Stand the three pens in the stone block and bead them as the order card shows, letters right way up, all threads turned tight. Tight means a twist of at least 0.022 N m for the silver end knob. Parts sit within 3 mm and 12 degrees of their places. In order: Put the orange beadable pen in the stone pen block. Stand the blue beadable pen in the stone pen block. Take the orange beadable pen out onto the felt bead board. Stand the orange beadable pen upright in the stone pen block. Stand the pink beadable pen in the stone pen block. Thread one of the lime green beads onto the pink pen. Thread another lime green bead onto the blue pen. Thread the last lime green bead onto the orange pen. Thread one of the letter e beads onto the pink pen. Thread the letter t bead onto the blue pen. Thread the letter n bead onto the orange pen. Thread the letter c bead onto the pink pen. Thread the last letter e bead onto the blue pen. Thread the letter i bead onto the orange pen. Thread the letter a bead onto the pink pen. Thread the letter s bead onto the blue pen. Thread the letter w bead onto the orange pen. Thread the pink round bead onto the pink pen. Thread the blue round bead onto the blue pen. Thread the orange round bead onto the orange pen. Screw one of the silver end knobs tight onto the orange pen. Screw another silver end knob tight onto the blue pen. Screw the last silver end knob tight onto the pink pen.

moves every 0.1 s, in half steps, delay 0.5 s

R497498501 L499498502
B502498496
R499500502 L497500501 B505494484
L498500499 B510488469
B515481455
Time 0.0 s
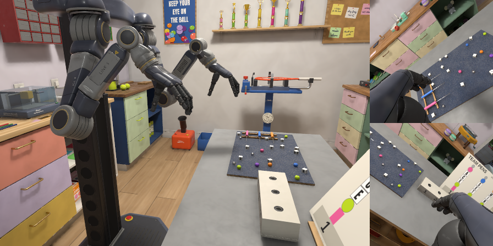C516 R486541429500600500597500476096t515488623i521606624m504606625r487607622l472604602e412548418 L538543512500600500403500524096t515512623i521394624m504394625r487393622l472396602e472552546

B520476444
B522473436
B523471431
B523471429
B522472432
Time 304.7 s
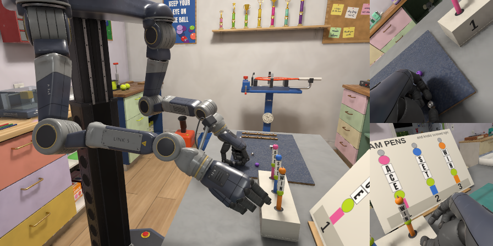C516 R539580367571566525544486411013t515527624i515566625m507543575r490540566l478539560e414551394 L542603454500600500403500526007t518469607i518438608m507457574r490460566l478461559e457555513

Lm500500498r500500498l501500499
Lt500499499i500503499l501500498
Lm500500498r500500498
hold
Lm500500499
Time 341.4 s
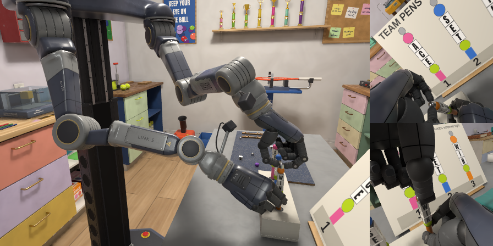C516 R552585371571566525544486411000t515536624i516557625m507545564r490543556l478542551e427548395 L552565372500600500403500524002t516466607i520442609m506455579r490459570l478460562e501530453

Lt497502500i503498500
Lt497503500i503497500
Lt500503500i499496500
Lt506503500i495495500
Lt510503500i491496500
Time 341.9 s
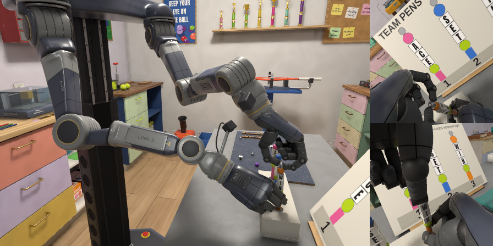C516 R552585371571566525544486411000t515536624i516556625m507545564r490543556l478542551e427548395 L552565372500600500403500524000t510463606i526445609m506455579r490459570l478460562e501530453

Lt509502500i492498500
Lt505500500i495501500
Lt502498499i499504499
Lt500496499i500506499
Li501505499
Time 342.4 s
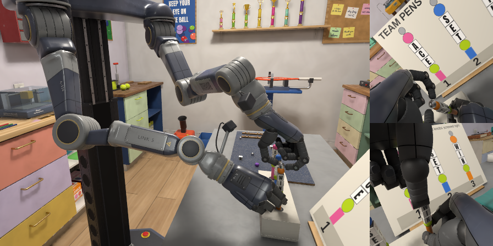C516 R552585371571566525544486411000t515536624i516556625m507545564r490543556l478542551e427548395 L552565373500600500403500524005t512467606i524439608m506455579r490459570l478460562e501530453

Lt499497500
Lt499498500i501503499
Lt497498500i501503499
Lt496498499i502504499
Lt496497499i503504499
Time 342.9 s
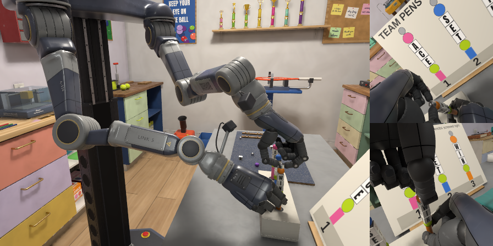C516 R552585371571566525544486411000t515536624i516556625m507545564r490543556l478542551e427548395 L552565373500600500403500524003t519466606i518442608m506455579r490459570l478460562e501530453

Lt497496499i504504499
Lt497496499i503504498
Li502504498
Lt498499500i502502499
Lt497502500i502499500
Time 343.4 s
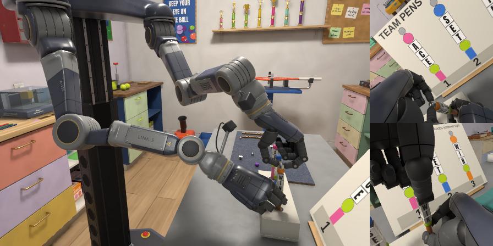C516 R552585371571566525544486411000t515536624i516556625m507545564r490543556l478542551e427548395 L552565372500600500403500524002t515466606i520443609m506455579r490459570l478460562e501530453

Lt496503500i503497500
Lt498503500i501497500
Lt504503500i497496500
Lt508503500i492496500
Lt510502500i490497500
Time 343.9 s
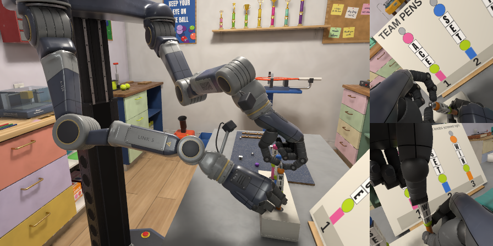C516 R552585371571566525544486411000t515536624i516556625m507545564r490543556l478542551e427548395 L552565372500600500403500524000t510463606i527445608m506455579r490459570l478460562e501530453

Lt507501500i494500500
Lt504499500i498503500
Lt501497500i500505500
Rt501506498 Lt500496500i501506499
Lt499497500
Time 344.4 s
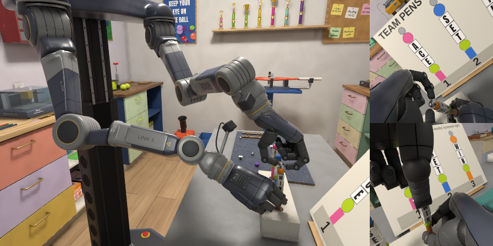C516 R552585371571566525544486411000t515536624i516557625m507545564r490543556l478542551e427548395 L552565373500600500403500524006t514468606i522439608m506455579r490459570l478460562e501530453

hold
Lt498498499i501503499
Lt497497499i502503499
Lt496497499i503504499
Lt496496499i503504498
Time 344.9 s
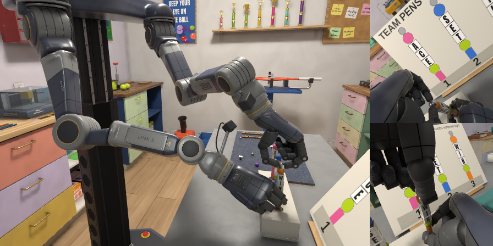C516 R552585371571566525544486411000t515536624i516556625m507545564r490543556l478542551e427548395 L552565373500600500403500524003t519466606i519442609m506455579r490459570l478460562e501530453

Lt496496499i503505498
Lt497496499
hold
Lt498501500i502501499
Lt496503500i503498500
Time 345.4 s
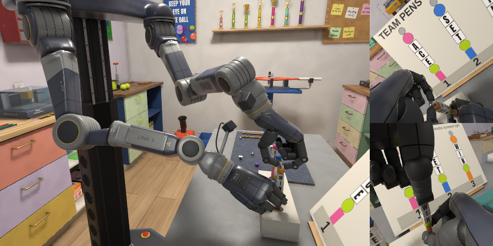C516 R552585371571566525544486411000t516536624i516556625m507545564r490543556l478542551e427548395 L552565372500600500403500524001t514465606i522443609m506455579r490459570l478460562e501530453

Lt497503500i503497500
Lt501503500i499496500
Lt507503500i494496500
Lt510503500i491496500
Lt509501500i493499500
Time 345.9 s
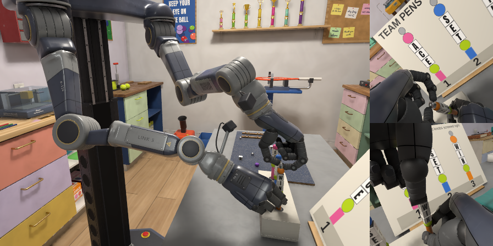C516 R552585371571566525544486411000t516536624i516556625m507545564r490543556l478542551e427548395 L552565373500600500403500524000t509464606i527444608m506455579r490459570l478460562e501530453

Li496501500
Lt502498500i499504500
Lt500496500i500506499
Lt499496500
hold
